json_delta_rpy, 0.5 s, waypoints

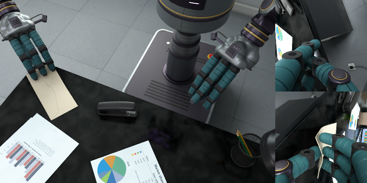R 614 -421 51, 42 72 -56, 28 48 83, 0, tips 0 -12 233, 37 8 234, 0 15 236, -37 8 234. L 476 193 71, 59 -32 -74, -65 35 -67, 0, tips 0 -27 228, 37 -14 248, 0 -50 253, -37 -15 249. Camera 1065 190 900, -50 -22 -84, -41 91 0

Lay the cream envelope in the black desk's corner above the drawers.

{"right": {"position": {"x": -1.1, "y": -2.8, "z": 6.0}, "grip": 0.29, "thumb": {"thumb_x": 0.0, "thumb_y": -32.8, "thumb_z": -0.4}, "index": {"index_x": 0.0, "index_y": 35.2, "index_z": 0.6}, "middle": {"middle_x": 0.0, "middle_y": 27.6, "middle_z": -1.6}, "ring": {"ring_x": 0.0, "ring_y": 33.9, "ring_z": 0.6}}, "left": {"position": {"x": 0.1, "y": 0.3, "z": -0.1}, "rotation": {"roll": 0.2, "pitch": 0.0, "yaw": 0.3}, "thumb": {"thumb_x": 0.0, "thumb_y": -29.8, "thumb_z": -24.9}, "index": {"index_x": 0.0, "index_y": 0.7, "index_z": -0.1}, "middle": {"middle_x": 0.0, "middle_y": 22.1, "middle_z": -1.5}, "ring": {"ring_x": 0.0, "ring_y": 0.6, "ring_z": -0.6}}}
